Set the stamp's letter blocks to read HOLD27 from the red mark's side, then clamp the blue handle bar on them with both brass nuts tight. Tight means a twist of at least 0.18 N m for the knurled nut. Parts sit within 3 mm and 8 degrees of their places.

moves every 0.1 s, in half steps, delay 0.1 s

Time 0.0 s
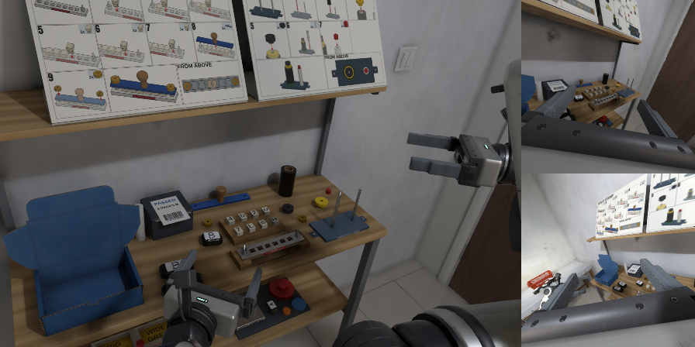C531 R573578405404507528529508595110e665632408 L497629380526507596597504474110e523671289

hold
B503500504
B510500515
B520501530
L499502502 B529501544
R496502502 L497502501 B537502556
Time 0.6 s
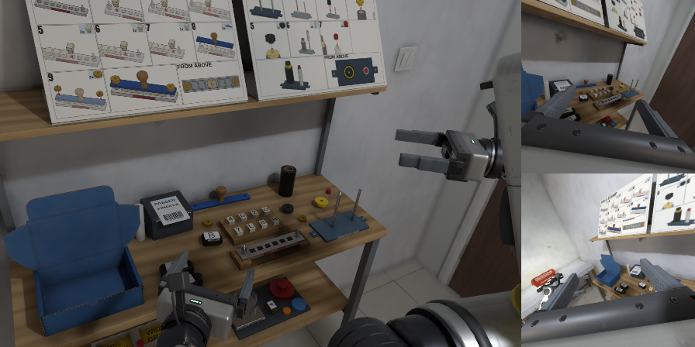C531 R567578409403507523523507597110e660632415 L492629379520507598598504480110e523671290

B544502565
R497500501 B548503572
B550503575
L499500497 B549504574
B546503570
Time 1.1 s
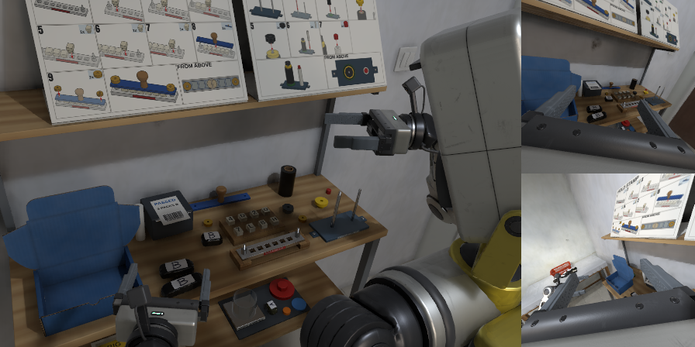C531 R536578420400507498498508600110e627632448 L472629373495507600600504505110e525671294

L500500500 B541503563
B535502553
B527501541
B518500527
L502498501 B508500512
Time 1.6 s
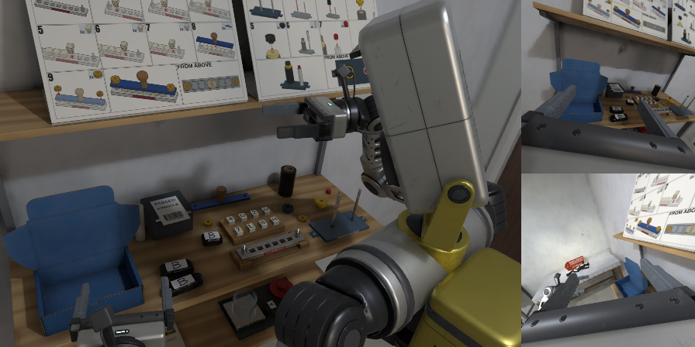C531 R510578424403507477478508597110e589632472 L457629364474507596597504526110e525671298

R504498501
hold
hold
hold
R501510506501498498500
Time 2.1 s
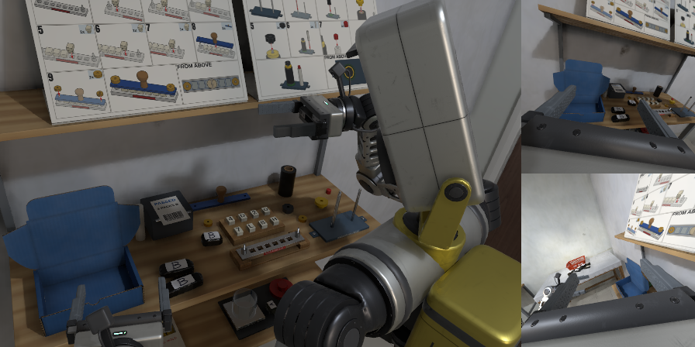C531 R510578424403507477477508597110e588632472 L457629364474507596597504526110e525671298

R504524515503498495460
R508552534506496487460
R510576550508494481460
R513590559509492480462
R515594561511490481500
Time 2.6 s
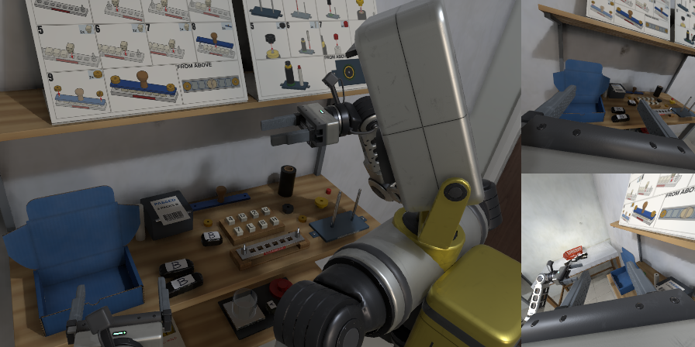C531 R512591432405518474474505597050e598636473 L457629364474507596597504526110e525671298

R515594561512490479500
R513594562510492478500
R513594562510492478500
R516594562510490478500
R516594562511490476500
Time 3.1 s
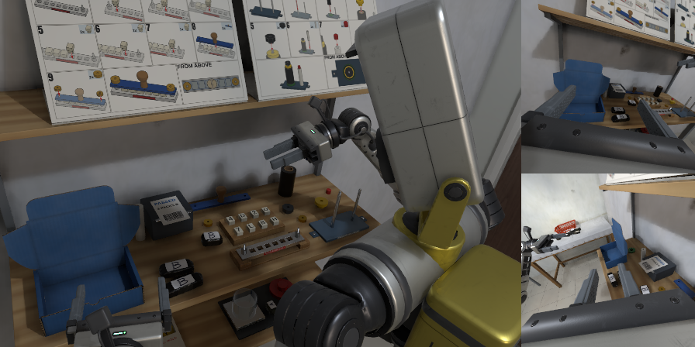C531 R516616448413538469467502594036e616642471 L457629364474507596597504526110e525671298

R515594561512492479500
R515594561512492479500
R516594562512492479500
R517594564511492476500
R517594564511492476500e494504498
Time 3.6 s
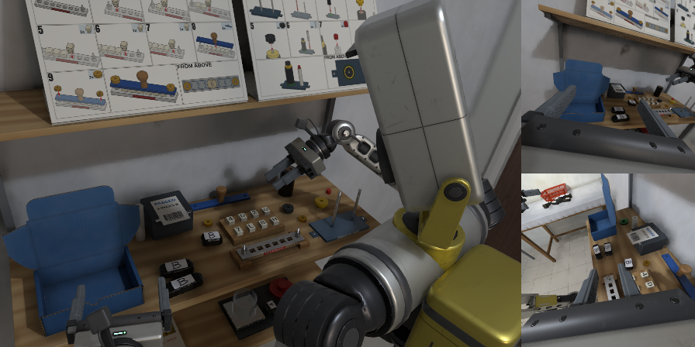C531 R520641465425557467459500591036e623643470 L457629364474507596597504526110e525671298

R516592562512490479500
R516592562512490479500
R518592563512492479500
R516586559512494479500
R510568538507496486500
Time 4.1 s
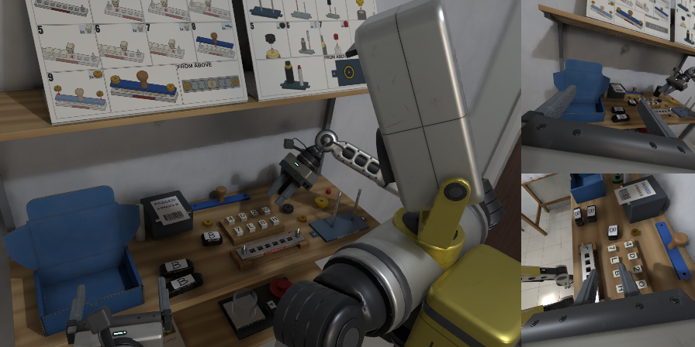C531 R525667483443575468451500587036e619643470 L457629364474507596597504526110e525671298

R505544518503498492500
R501524506
hold
R500502500
R500500500
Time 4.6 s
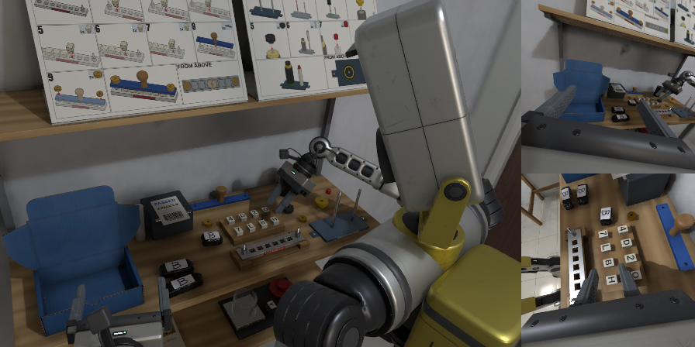C531 R525674485446578468450501587036e618644470 L457629364474507596597504526110e525671298

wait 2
R503514499
R506528502
R508540503
R506542502
R503538499
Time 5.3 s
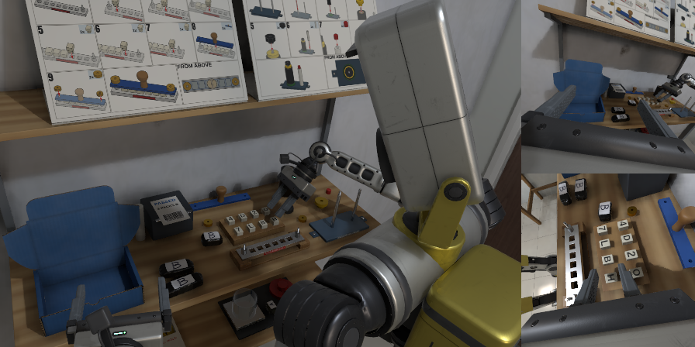C531 R526679486445578468450500587036e619646469 L457629364474507596597504526110e525671298

R503528499
R500516500
R500508500
hold
hold
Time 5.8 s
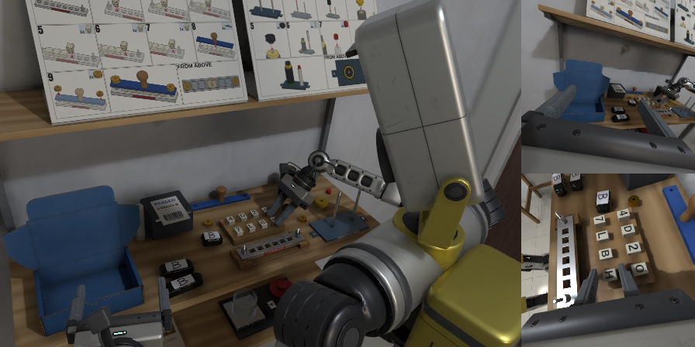C531 R527685486445578468450501587036e619648467 L457629364474507596597504526110e525671298

R502500501502500501464
hold
R500500500
hold
hold
hold
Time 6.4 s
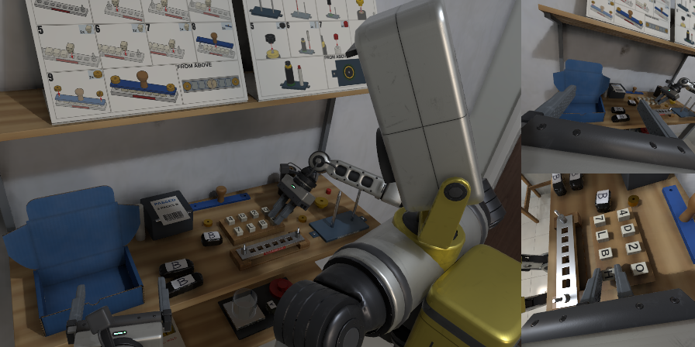C531 R527685486445578469450500587023e620648467 L457629364474507596597504526110e525671298

R500484500
R498464499
R498440492
R494430477
R480448443
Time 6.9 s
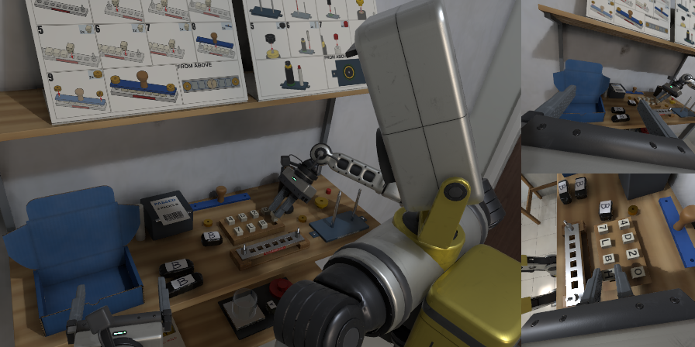C531 R526676484445578469450499587023e620646469 L457629364474507596597504526110e525671298

R466476414
R455502399e476528486
R448514402
R447516406
R455512416
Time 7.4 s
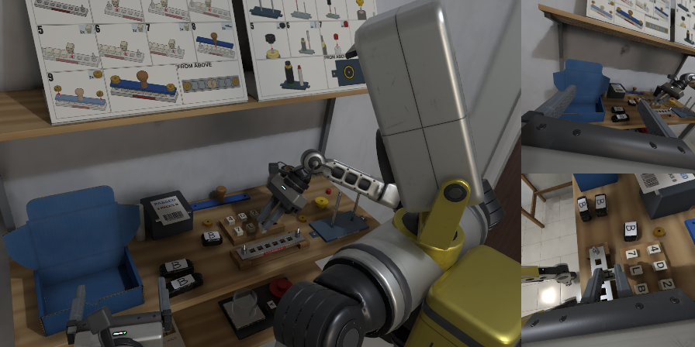C531 R515674459445578469450500587023e613650466 L457629364474507596597504526110e524672298

R473518448
R491526482
R501520498
R502510501
hold
